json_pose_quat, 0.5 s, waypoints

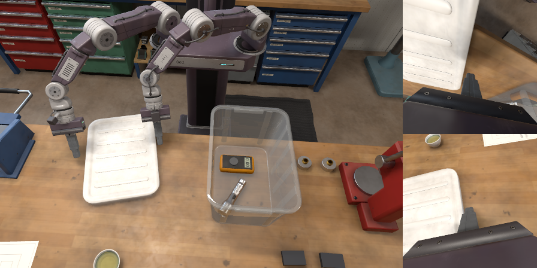R 570 -495 55, 53 13 -84, 24 -97 0, 0. L 490 -171 66, 54 13 -83, -24 97 0, 0. Camera 1078 18 993, -57 -2 -82, -6 100 2
{"right": {"position": [0.570, -0.495, 0.055], "rotation": [0.036, -0.951, -0.116, -0.284], "gripper": 0.000}, "left": {"position": [0.490, -0.171, 0.066], "rotation": [0.290, -0.115, 0.950, 0.036], "gripper": 0.000}}

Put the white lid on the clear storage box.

{"right": {"position": [0.570, -0.493, 0.049], "rotation": [0.035, -0.951, -0.112, -0.288]}, "left": {"position": [0.492, -0.171, 0.055], "rotation": [0.290, -0.115, 0.950, 0.034]}}
